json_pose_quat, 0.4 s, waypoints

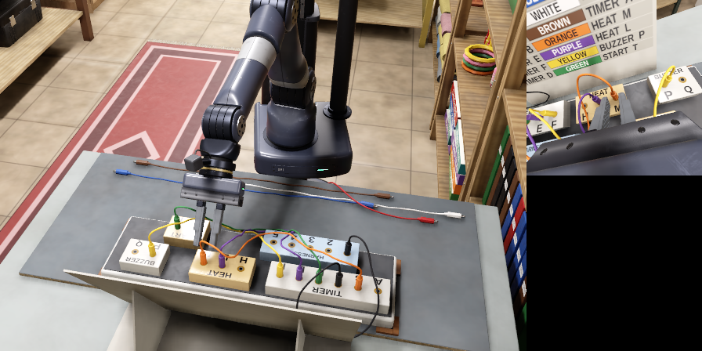R 707 -201 229, 68 -15 -71, -22 -98 0, 19. Base. Camera 1468 -109 1022, -77 2 -64, 2 100 1
{"arm": {"position": [0.707, -0.201, 0.229], "rotation": [0.043, 0.920, -0.101, 0.376], "gripper": 0.019}, "base": [0.000, 0.000, 0.000]}

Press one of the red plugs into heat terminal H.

{"arm": {"position": [0.657, -0.167, 0.292], "rotation": [0.019, 0.926, -0.152, 0.344], "gripper": 0.022}}
